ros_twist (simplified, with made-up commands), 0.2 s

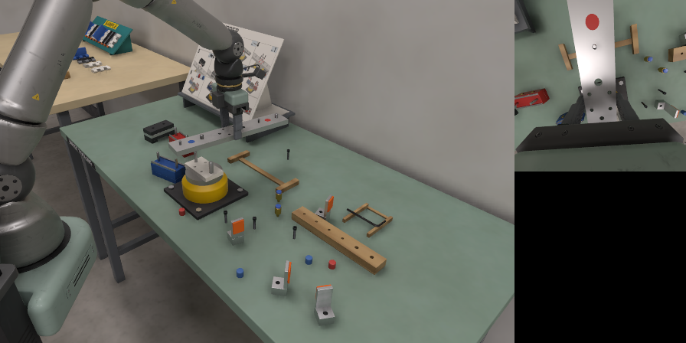R 424 -378 965, 0 -1 -100, -83 -56 0, 56. Base. Camera -528 -466 1433, 85 2 -53, 2 -100 0

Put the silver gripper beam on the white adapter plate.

twist: {linear: {x: -0.063, y: 0.067, z: 0.008}, angular: {x: 0.03, y: -0.01, z: -1.36}}
gripper: {position: 0.046}
cmd_vel: {linear: {x: 0.000, y: 0.000}, angular: {z: 0.00}}
